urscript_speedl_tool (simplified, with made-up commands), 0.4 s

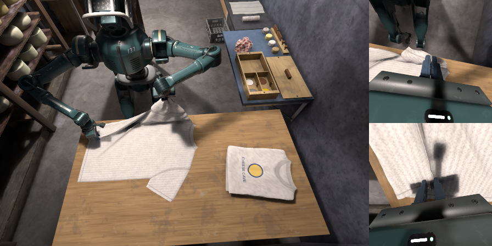R -576 1042 545, 1 100 -1, 29 -1 -96, 17. L -125 815 680, -3 88 47, 100 0 5, 4. Base. Camera 1060, -2 85 52, 100 3 0

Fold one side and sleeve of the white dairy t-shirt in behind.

right: speedl(in_tool([-0.001, -0.013, 0.001, 0.01, -0.02, 0.00]), a=5)
right: rq_move(241)
left: speedl(in_tool([0.000, 0.000, 0.000, 0.00, 0.00, 0.00]), a=5)
left: rq_move(242)
set_base([0.000, 0.000, 0.000])
